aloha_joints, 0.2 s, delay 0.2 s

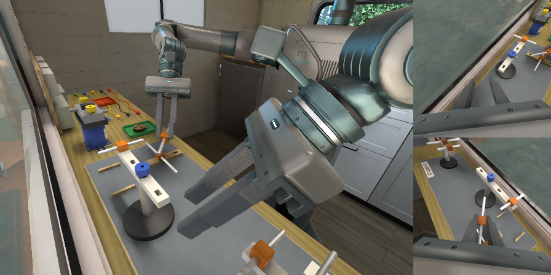R joints 100 58 -103 123 -104 48 25, 611 -182 155, 44 45 -78, 73 -69 1, 23. L joints 93 41 -84 95 -93 58 9, 755 119 222, 44 -47 -77, -73 -69 0, 43. Torso joints 753. Base. Camera 872 259 436, -61 -62 -49, -73 68 5
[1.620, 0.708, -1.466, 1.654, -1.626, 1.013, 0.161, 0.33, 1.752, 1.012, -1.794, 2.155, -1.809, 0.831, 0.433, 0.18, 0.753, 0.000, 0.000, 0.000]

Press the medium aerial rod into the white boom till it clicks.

[1.619, 0.709, -1.466, 1.656, -1.627, 1.011, 0.162, 0.33, 1.759, 0.838, -1.741, 2.121, -2.029, 1.034, 0.959, 0.00, 0.754, 0.000, 0.000, 0.000]
